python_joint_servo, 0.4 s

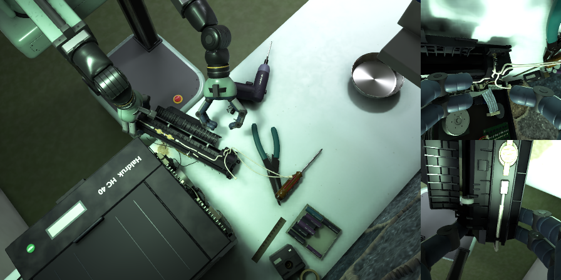R joints 2 78 4 1 -78 64, 464 -185 845, 0 1 -100, 40 -91 -1, 48, tips 0 -33 145, 12 33 146, -12 30 146. L joints -10 74 87 44 -37 -164, 670 -44 884, 57 -52 -63, 77 61 20, 36, tips 0 27 129, 12 -26 131, -12 -26 130. Torso joints 666. Camera 941 -238 1765, -29 16 -94, 69 72 -9
right.servo_j([0.042, 1.366, 0.004, 0.011, -1.369, 1.110])
right.gripper.move(0.048)
right.move_thumb(0.000, -0.033, 0.145)
right.move_index(0.012, 0.033, 0.146)
right.move_middle(-0.012, 0.030, 0.146)
left.servo_j([-0.178, 1.296, 0.087, 0.768, -0.639, -2.865])
left.gripper.move(0.036)
left.move_thumb(0.000, 0.027, 0.129)
left.move_index(0.012, -0.026, 0.131)
left.move_middle(-0.012, -0.026, 0.130)
torso.move(0.666)

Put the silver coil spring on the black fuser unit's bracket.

right.servo_j([0.039, 1.368, 0.004, 0.008, -1.374, 1.103])
right.gripper.move(0.033)
right.move_thumb(0.000, 0.000, 0.132)
right.move_index(0.012, 0.005, 0.137)
right.move_middle(-0.012, 0.008, 0.140)
left.servo_j([-0.188, 1.281, 0.091, 0.775, -0.622, -2.870])
left.move_thumb(0.000, 0.028, 0.130)
left.move_middle(-0.012, -0.025, 0.131)
